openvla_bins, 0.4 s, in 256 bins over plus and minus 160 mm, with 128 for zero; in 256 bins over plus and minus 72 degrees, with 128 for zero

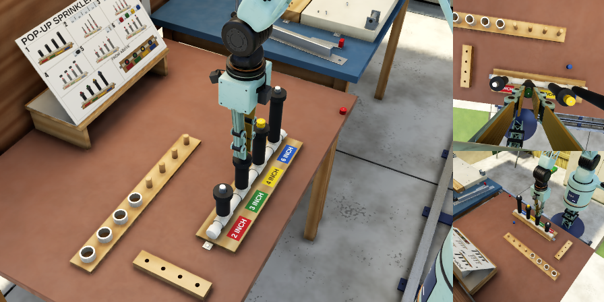R 42 -11 1328, -1 72 69, 47 -61 64, 21. Camera 1109, 0 -72 -69

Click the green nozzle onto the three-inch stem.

128 131 130 128 128 128 16
